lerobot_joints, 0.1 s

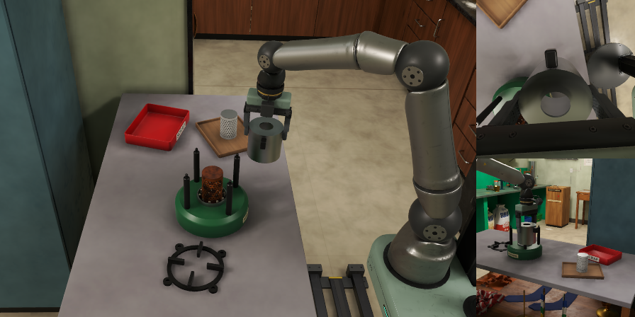R joints 20 14 -20 99 5 68 60, 415 -287 1005, 0 0 -100, -98 20 0, 93. Torso joints 417. Base. Camera 576 793 1753, -7 -79 -61, -100 5 5
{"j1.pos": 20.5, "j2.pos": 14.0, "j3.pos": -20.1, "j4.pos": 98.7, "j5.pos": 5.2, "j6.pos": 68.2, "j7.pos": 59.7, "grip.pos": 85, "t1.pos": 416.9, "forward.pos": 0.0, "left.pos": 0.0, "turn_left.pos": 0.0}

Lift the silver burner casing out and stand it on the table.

{"j1.pos": 21.2, "j2.pos": 16.3, "j3.pos": -20.2, "j4.pos": 104.3, "j5.pos": 6.4, "j6.pos": 60.5, "j7.pos": 58.0, "grip.pos": 72, "t1.pos": 416.9, "forward.pos": 0.0, "left.pos": 0.0, "turn_left.pos": 0.0}
